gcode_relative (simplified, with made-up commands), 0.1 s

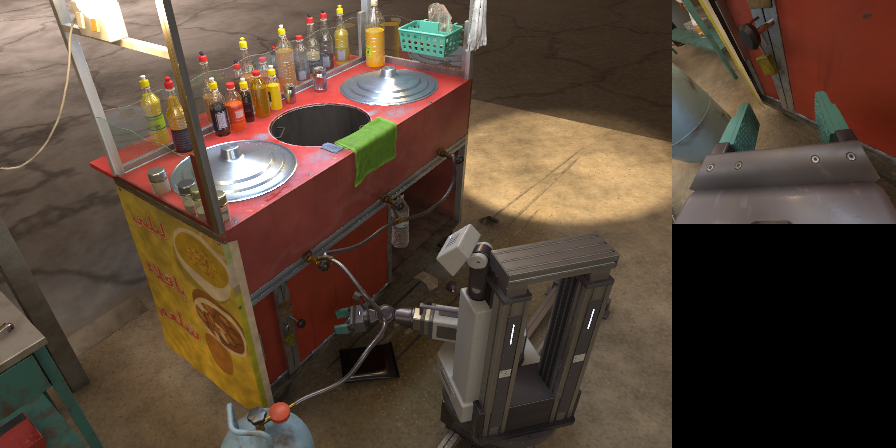R 283 550 249, 23 95 -20, 97 -24 0, 70. Base. Camera -1093 723 1680, 81 -11 -58, -19 -98 -7

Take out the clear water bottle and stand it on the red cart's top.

M100 (base) 12.6 -16.5 -0.5
